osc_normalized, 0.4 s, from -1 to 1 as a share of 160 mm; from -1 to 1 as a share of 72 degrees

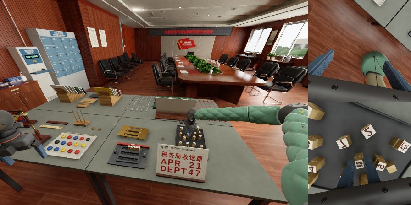R 730 -516 47, -1 0 -100, 100 2 -1, 24. L 594 431 293, 0 0 -100, 0 -100 0, 110. Camera 149 -26 745, 84 -25 -48, -28 -96 0

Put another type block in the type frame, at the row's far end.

[-0.002, -0.003, -0.011, 0.000, 0.000, 0.000, 1.00, -0.002, 0.000, 0.001, 0.000, 0.000, 0.000, -1.00]
